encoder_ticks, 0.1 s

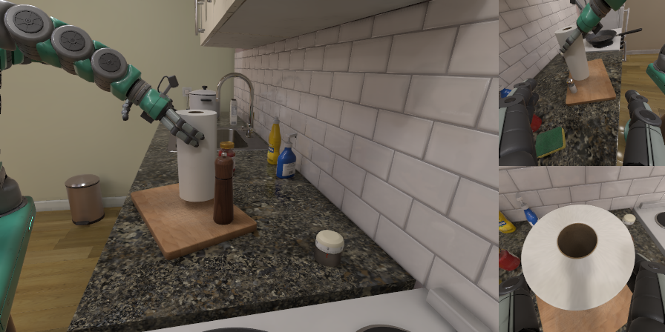R joints -18 -2 -25 31 25 8 123, 575 -153 220, 74 -32 -60, -40 -92 -1, 88, tips 0 -55 146, 12 50 147, -12 50 147. L joints 5 4 28 24 13 26 -27, 518 140 242, 11 -92 -38, -96 -1 -27, 126, tips 0 75 145, 12 -74 147, -12 -74 147. Camera 335 -809 380, 49 80 -33, 86 -51 4
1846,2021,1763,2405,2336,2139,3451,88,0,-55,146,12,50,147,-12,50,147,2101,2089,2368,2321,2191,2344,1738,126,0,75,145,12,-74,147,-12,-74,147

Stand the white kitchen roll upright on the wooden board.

1798,2021,1750,2416,2332,2140,3500,73,0,-46,147,12,42,147,-12,41,147,2101,2089,2368,2321,2191,2344,1738,126,0,75,145,12,-74,147,-12,-74,147
